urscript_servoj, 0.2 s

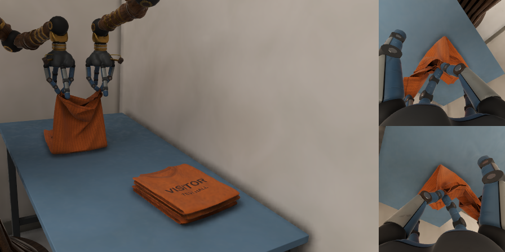R joints 56 87 -118 125 71 -69 -70, 513 -234 1107, 0 0 -100, -81 59 0, 0, tips 0 -5 179, 116 0 177, 0 13 177, -116 0 177. L joints 9 47 -91 119 50 -109 75, 348 -146 1106, 0 0 -100, -88 47 0, 0, tips 0 9 180, 116 0 177, -1 -10 180, -115 0 177. Torso joints 613. Base. Camera -816 -1441 1489, 84 45 -30, 49 -87 7
servoj([0.9692, 1.5233, -2.0534, 2.1843, 1.2313, -1.2078, -1.2244]) # right
rq_move(255) # right
set_thumb([0.000, -0.005, 0.179]) # right
set_index([0.116, 0.000, 0.177]) # right
set_middle([0.000, 0.013, 0.177]) # right
set_ring([-0.116, 0.000, 0.177]) # right
servoj([0.1615, 0.8137, -1.5929, 2.0810, 0.8724, -1.8958, 1.3168]) # left
rq_move(255) # left
set_thumb([0.000, 0.009, 0.180]) # left
set_index([0.116, 0.000, 0.177]) # left
set_middle([-0.001, -0.010, 0.180]) # left
set_ring([-0.115, 0.000, 0.177]) # left
set_torso([0.613])
set_base([0.000, 0.000, 0.0000])

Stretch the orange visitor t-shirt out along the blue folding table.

servoj([0.9133, 1.5095, -2.0370, 2.1488, 1.2448, -1.2183, -1.2145]) # right
set_thumb([0.000, 0.025, 0.156]) # right
set_middle([0.000, -0.026, 0.147]) # right
servoj([0.2318, 0.8727, -1.6540, 2.1073, 0.9153, -1.8451, 1.3197]) # left
set_thumb([0.000, -0.024, 0.156]) # left
set_middle([0.000, 0.034, 0.143]) # left
set_base([0.000, 0.000, 0.0004])
